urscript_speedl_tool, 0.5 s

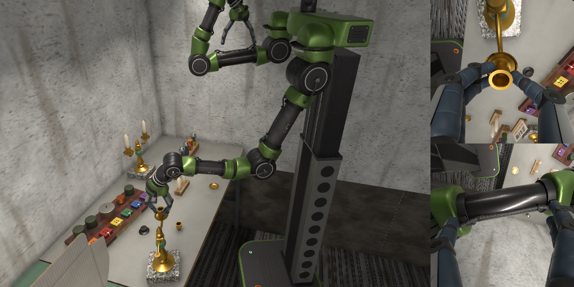R 106 239 1398, 0 100 0, -100 0 -6, 126, tips 0 -75 146, 12 74 147, -12 74 147. L -231 811 887, 0 100 0, -100 0 7, 20, tips 0 19 145, 12 -18 146, -12 -19 146. Base. Camera 1854, 0 49 87, 100 1 0

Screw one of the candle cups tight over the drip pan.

speedl(in_tool([-0.001, 0.000, 0.000, 0.00, 0.00, 0.00]), a=5) # right
rq_move(0) # right
set_thumb([0.000, 0.000, 0.000]) # right
set_index([0.000, 0.000, 0.000]) # right
set_middle([0.000, 0.000, 0.000]) # right
speedl(in_tool([-0.003, 0.000, 0.001, 0.00, 0.00, 1.22]), a=5) # left
rq_move(244) # left
set_thumb([0.000, 0.008, 0.003]) # left
set_index([0.000, -0.005, 0.001]) # left
set_middle([0.000, -0.006, 0.004]) # left
set_base([0.000, 0.000, 0.000])
